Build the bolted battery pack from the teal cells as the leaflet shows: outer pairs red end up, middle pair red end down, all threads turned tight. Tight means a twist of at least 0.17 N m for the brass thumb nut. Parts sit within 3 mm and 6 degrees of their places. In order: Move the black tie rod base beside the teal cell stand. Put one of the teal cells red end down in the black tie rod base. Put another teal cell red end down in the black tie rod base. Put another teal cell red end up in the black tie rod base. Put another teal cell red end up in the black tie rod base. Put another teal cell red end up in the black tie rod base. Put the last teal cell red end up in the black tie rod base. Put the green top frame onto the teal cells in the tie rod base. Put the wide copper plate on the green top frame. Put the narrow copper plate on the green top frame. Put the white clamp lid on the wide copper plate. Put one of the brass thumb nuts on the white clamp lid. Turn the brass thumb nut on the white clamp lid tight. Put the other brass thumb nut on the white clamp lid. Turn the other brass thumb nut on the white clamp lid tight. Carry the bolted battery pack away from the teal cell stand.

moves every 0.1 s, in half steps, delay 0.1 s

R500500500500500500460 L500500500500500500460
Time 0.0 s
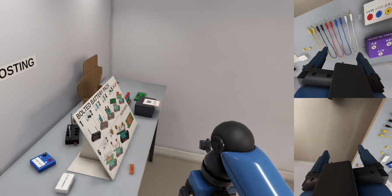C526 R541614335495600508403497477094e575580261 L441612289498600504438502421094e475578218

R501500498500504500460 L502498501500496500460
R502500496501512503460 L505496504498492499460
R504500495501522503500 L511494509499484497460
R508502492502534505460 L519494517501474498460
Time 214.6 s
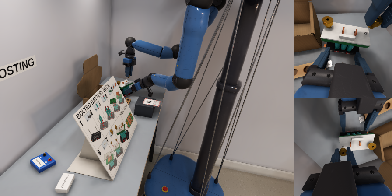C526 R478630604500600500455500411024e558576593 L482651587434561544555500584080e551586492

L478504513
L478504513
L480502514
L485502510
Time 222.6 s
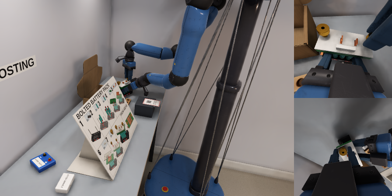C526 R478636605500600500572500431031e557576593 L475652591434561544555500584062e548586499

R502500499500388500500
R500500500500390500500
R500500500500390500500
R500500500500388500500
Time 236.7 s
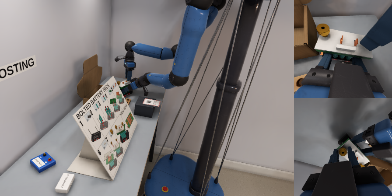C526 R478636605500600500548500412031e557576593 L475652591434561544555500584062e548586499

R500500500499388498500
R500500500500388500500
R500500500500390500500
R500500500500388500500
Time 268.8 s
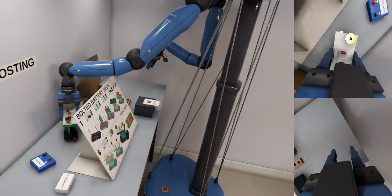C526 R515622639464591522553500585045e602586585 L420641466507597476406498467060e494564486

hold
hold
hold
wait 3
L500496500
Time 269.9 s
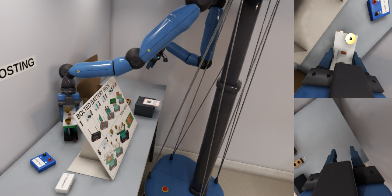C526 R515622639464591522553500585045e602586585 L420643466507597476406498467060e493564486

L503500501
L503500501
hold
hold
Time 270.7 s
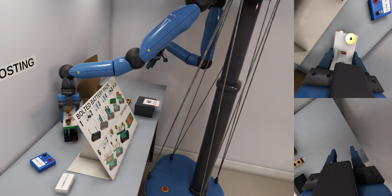C526 R515622639464591522553500585045e602586585 L420643466507597476406499467060e493564485

L503492501
hold
hold
hold
L500492500500500500524
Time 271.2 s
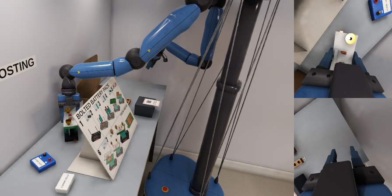C526 R515622640464591522553500585045e602586585 L420643466507597476406499467060e493564486

L500498500
hold
hold
hold
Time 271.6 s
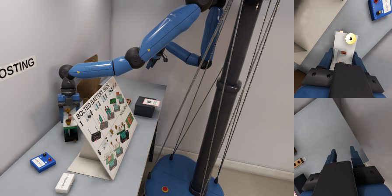C526 R515622640464591522553500585045e602586585 L420643466507597477406499467064e492563485

hold
hold
L500496500
L500490500
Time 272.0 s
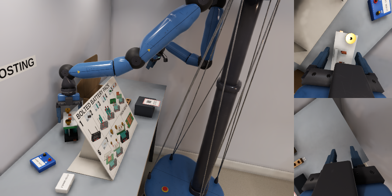C526 R515622640464591522553500585045e602586585 L420643466507597476406499467084e492563485

L500474500
L502454499
L504436500
L509426500
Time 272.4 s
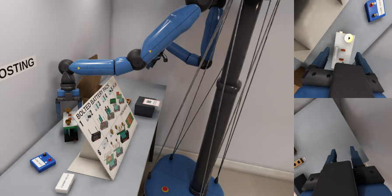C526 R515622640464591522553500585045e602586585 L420636466507597476406498467084e494565486

L510418497
L512416496499500498500
L510428497
L508450498
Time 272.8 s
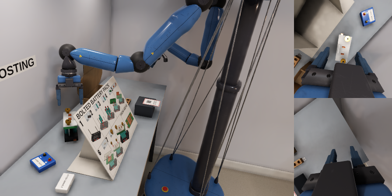C526 R515622640464591522553500585045e602586585 L422618465507597476406498467084e498568486

L504472498
L502488499
hold
L500500500
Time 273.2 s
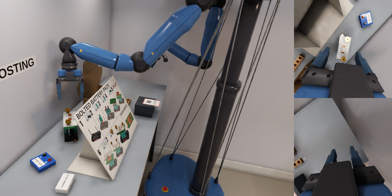C526 R515622640464591522553500585045e602586585 L423613465507597476406499467084e498568486

hold
hold
hold
hold
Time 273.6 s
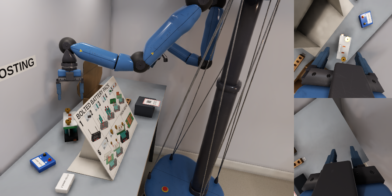C526 R515622640464591522553500585045e602586585 L423613465507597476406499467084e498568486

hold
hold
hold
hold
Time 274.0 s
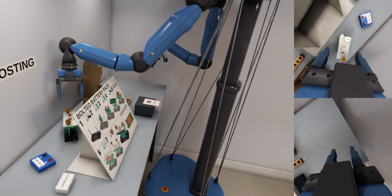C526 R515622640464591522553500585045e602586585 L423613465507597476406499467084e498568486

done
